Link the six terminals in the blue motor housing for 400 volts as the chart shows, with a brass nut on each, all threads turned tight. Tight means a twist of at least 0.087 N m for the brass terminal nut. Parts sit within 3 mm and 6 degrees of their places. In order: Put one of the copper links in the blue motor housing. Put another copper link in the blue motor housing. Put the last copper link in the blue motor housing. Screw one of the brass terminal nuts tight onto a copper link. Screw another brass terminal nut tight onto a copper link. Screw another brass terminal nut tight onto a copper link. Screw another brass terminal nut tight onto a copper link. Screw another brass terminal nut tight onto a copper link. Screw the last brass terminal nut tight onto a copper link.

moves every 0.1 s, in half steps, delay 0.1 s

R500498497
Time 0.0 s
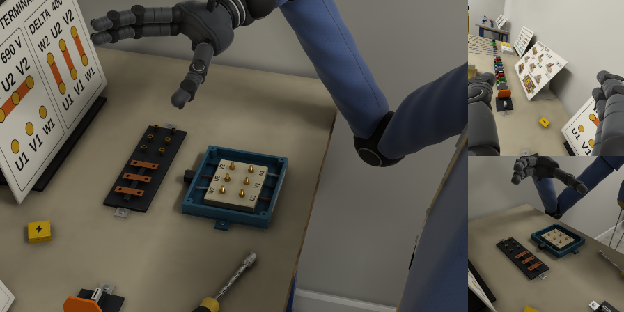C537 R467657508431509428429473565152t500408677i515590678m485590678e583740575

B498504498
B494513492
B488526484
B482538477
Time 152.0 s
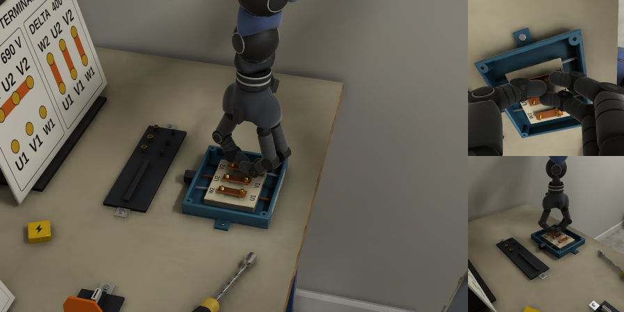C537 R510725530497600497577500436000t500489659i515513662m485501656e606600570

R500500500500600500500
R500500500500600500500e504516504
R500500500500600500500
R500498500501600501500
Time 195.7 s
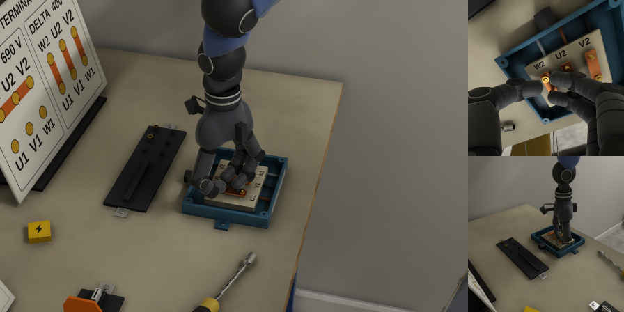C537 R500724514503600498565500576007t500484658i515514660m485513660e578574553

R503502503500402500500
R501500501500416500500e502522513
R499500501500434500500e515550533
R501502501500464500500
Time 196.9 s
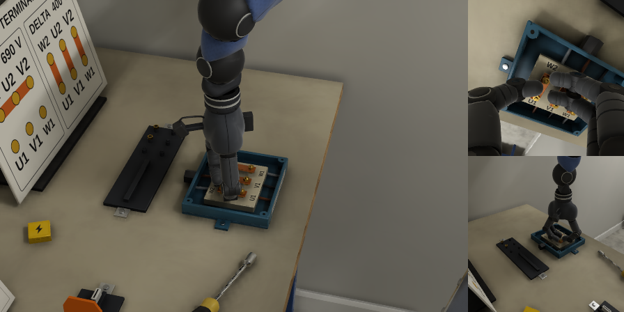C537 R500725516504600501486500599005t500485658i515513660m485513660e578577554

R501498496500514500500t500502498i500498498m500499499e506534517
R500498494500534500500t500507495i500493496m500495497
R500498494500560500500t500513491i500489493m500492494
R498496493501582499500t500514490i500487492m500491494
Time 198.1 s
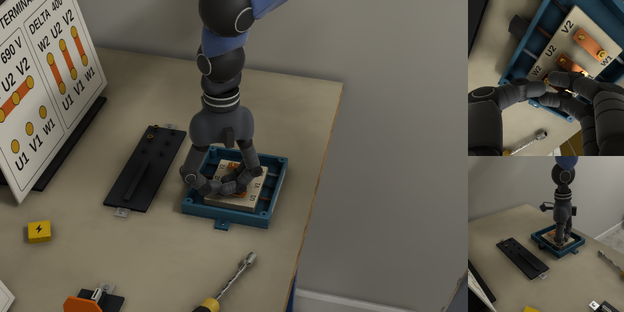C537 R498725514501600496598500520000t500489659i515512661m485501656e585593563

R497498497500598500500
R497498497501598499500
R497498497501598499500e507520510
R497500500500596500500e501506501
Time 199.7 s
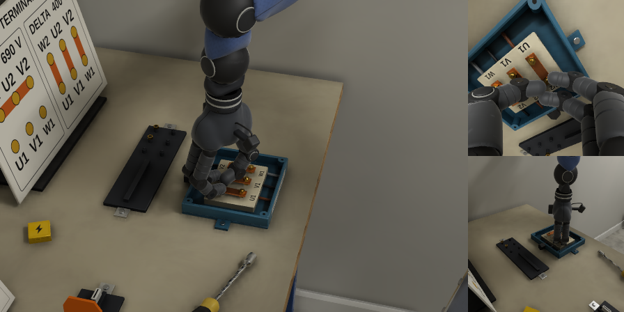C537 R498725517498600504414500449000t500489659i515511661m485500656e586605567

R503498497501600501500
R503498494501600501500e494514500
R501498496500592500500e491496495
R501498496500580500500e485456483
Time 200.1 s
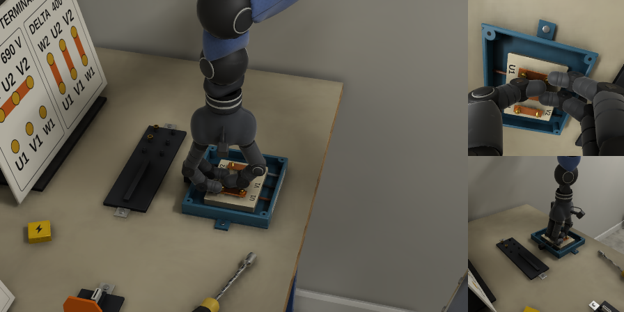C537 R499725517500600504401500517000t500489659i515511661m485500656e586608567

R498498496501556501500e487446482
R497498497501526501500
R497498497500508500500
hold
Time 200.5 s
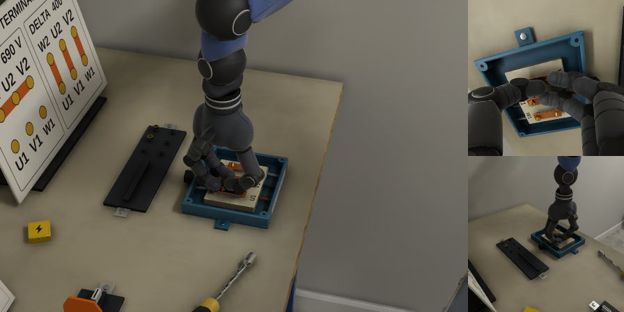C537 R500725517502600504417500555000t500489659i515511661m485500656e583600565

hold
Rt500508495i500492496m500498499
R496496499501492501500t500501500i500499500m500499500
R496492499500460500500t500498500i500501500m500502500e504486498
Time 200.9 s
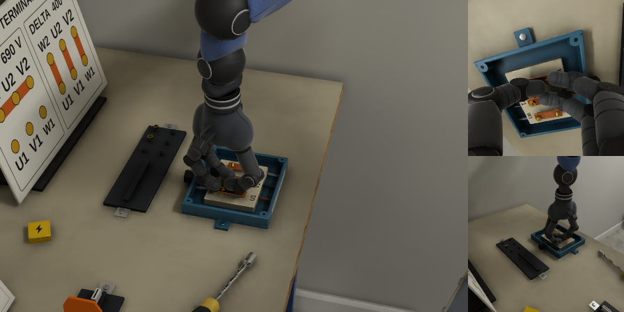C537 R500725517503600504417500556000t500488659i515511661m485500656e583600565

R494490500500426500500t500497500i500503500m500503500e506478497
R493490499500404500500t500496499i500504499m500504499e506480497
R494492497500400500500m500509501e504488498
R496498496500398500500i500501499m500509502e504488498
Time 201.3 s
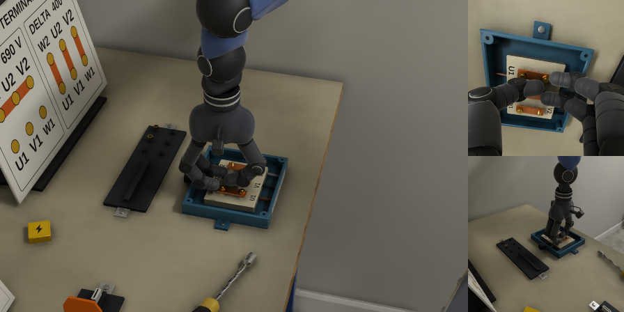C537 R498724517501600505400500505002t500485659i515514661m485504656e583596564

R494498497499402501500m500508503
R494498495500400500500e508486500
R497498494500402500500t500501500m500503502e504486496
R496496493500402500500
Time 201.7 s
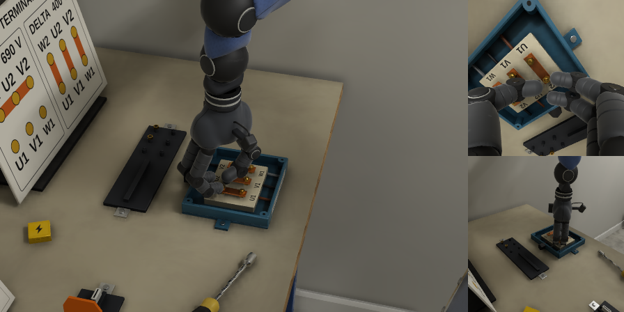C537 R497724517497600504421500438007t500484659i515515661m485512659e584593563

R497496494500404500500e504490498
R498496493500402500500
R498496490500402500500e501486496
R501498490499402499500e501486496
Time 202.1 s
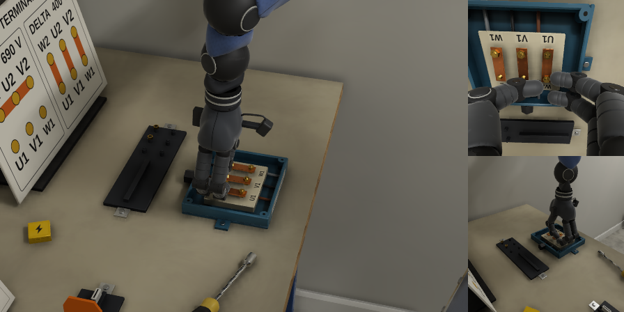C537 R497724516496600501480500402007t500485659i515515661m485513660e585590562

R500498492499400499500e500484494
R501498493499398501500
R504498493500398500500e498484493
R505496491500398500500e495480490
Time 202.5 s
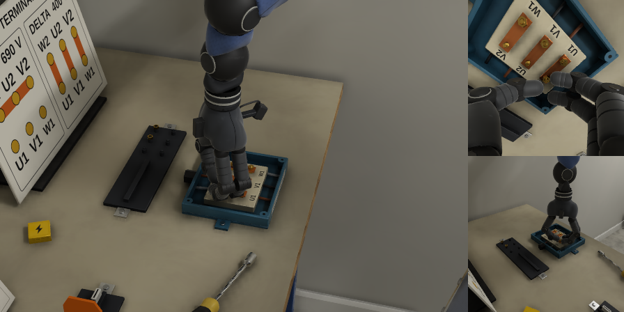C537 R497724515496600498550500413007t500485659i515515661m485513660e584586560

R504496493500398500500e490480488
R505498494500398500500e491480489
R506498497500398500500e490480488
R506496497499398499500
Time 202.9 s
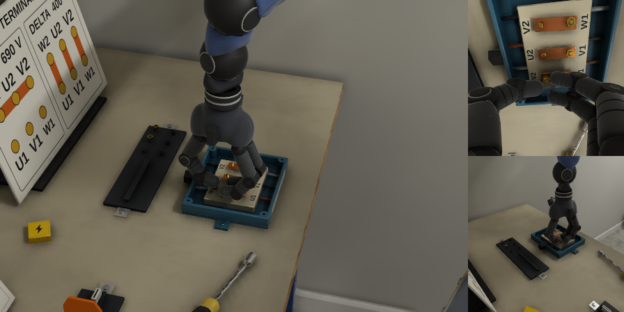C537 R498724514499600496595500470007t500485659i515515661m485513660e582581558

R507496498499398499500e490474485
R507498498500400500500
R507498498500398500500e484476482
R506496500500400500500e484474479
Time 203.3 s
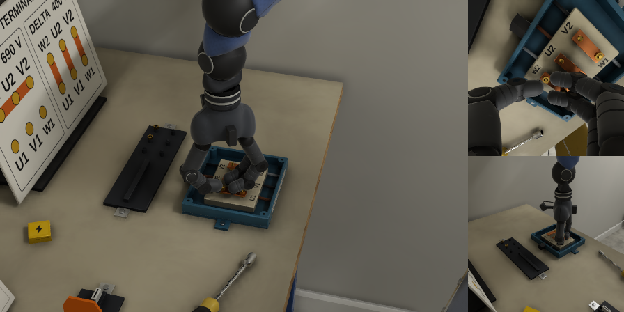C537 R499724514502600496591500542007t500485659i515515661m485513660e580575554

R506496503500400500500
R503498503499398499500e482474478
R503502503499398499500
R502504504500404500500
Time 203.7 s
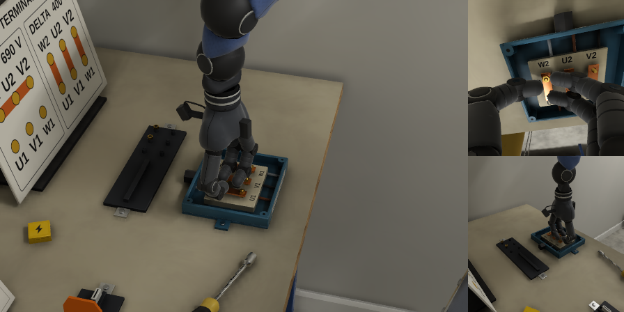C537 R500724515504600498539500592007t500485659i515515661m485513660e576569549

R500502503500418500500e503524517
R501500501500438500500e517550538
R501502501500468500500
R501500499500490500500
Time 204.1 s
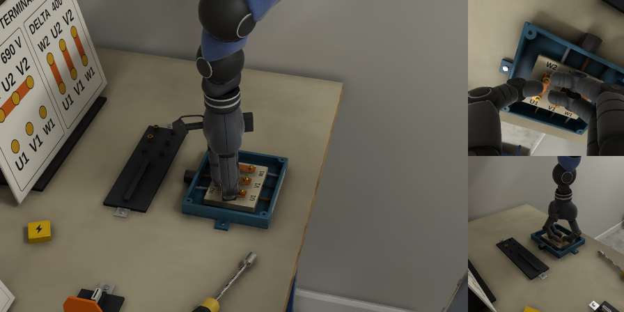C537 R500725516504600501487500599007t500485659i515515661m485513660e576572550

Ri500499500
hold
hold
R500498497500502500500t500503500i500497500m500498500e507516512
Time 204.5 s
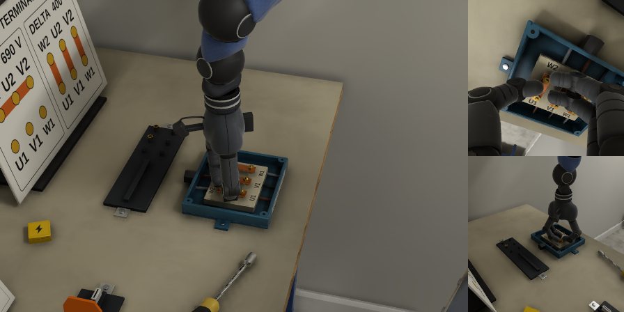C537 R500726516504600501486500599006t500485659i515514660m485513660e576573551

R500498497500504500500t500505500i500495500m500495500e509526517
R500498497500506500500i500495500e509530520
R500498497500512500500t500501500i500500499m500495500e512536522
R500498494500530500500t500503498i500497498m500499499e518558533
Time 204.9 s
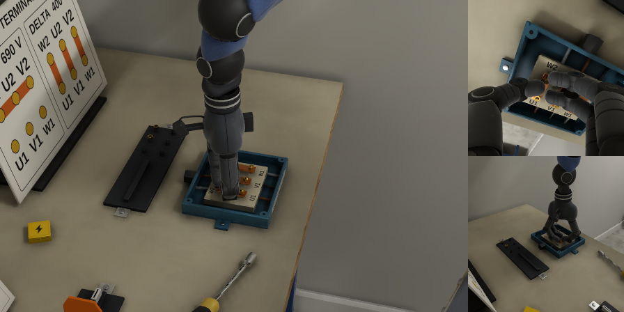C537 R500725516504600500489500599001t500487660i515512661m485509660e577576553

R500498494500552500500t500508494i500493495m500496497
R498498493501576501500t500507495i500493496
R498496490503592500500t500505497i500495498m500498499
R497496492501598499500t500502498i500497499m500502501
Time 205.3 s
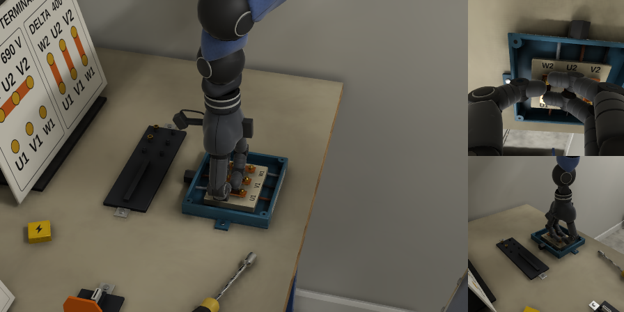C537 R500726515504600499532500595000t500489659i515511660m485506657e581585559

R497498492500600500500
R496498493499602501500
R496496493499602501500e519532518
R494496495499602501500e519526515
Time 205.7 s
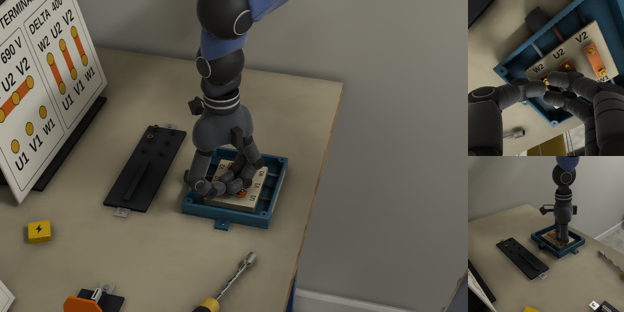C537 R499726514503600497586499550000t500489659i515511660m485507658e583592562

R494496495499602501500e517526514
R496496496501602501500e515530514
R494496497501600501500
R494496497500594500500e510522510
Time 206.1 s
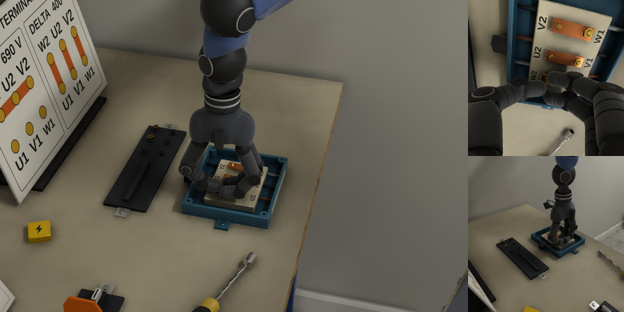C537 R498726514499600496598500479000t500488659i515510660m485508658e586597565

R494496497500590500500e506502503
R494498500501596501500e506502503
R494498500503600503500
R496496502503600503500
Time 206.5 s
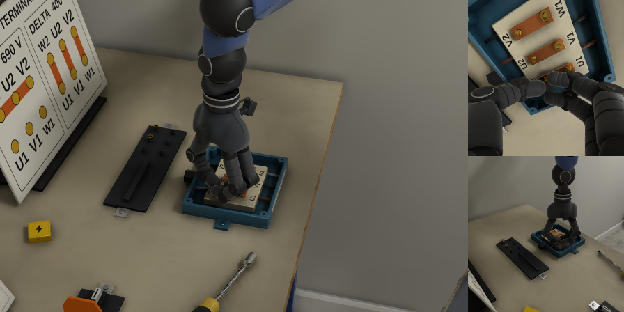C537 R497726514498600497563499422000t500488659i515510660m485508658e586599565

R499496501503598503500e507520507
R499496501501598501500
R500496503501598501500e502516504
R500496503501598501500
